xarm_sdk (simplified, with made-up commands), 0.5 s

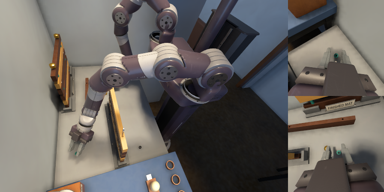R 351 -253 808, 65 3 -76, 2 -100 -1, 35. L 564 184 805, 43 48 -76, 71 -70 -4, 35. Base. Camera 433 435 1522, -33 -55 -76, -93 30 19
right.set_servo_cartesian([350.8, -252.8, 807.8, -178.9, -40.8, 0.5])
right.set_gripper_position(313)
left.set_servo_cartesian([563.8, 184.4, 804.8, -177.0, -40.5, 43.5])
left.set_gripper_position(313)
base.move(0.0, 0.0, 0.0)

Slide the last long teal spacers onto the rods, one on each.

right.set_servo_cartesian([350.5, -258.1, 796.3, -179.9, -41.7, 0.0])
left.set_servo_cartesian([569.0, 182.8, 794.2, -178.5, -41.0, 43.9])
